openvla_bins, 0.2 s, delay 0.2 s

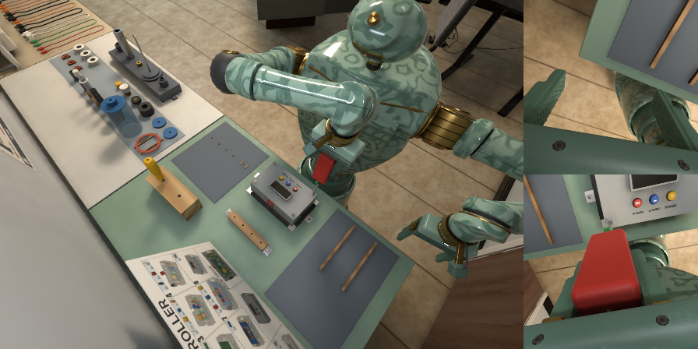R 169 -22 618, 0 51 86, -74 -58 34, 42. L 418 190 621, 0 51 86, -83 -48 29, 90. Base. Camera 1616, 0 -51 -86

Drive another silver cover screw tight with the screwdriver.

128 128 128 128 128 128 74 128 128 128 128 128 128 209 128 128 128
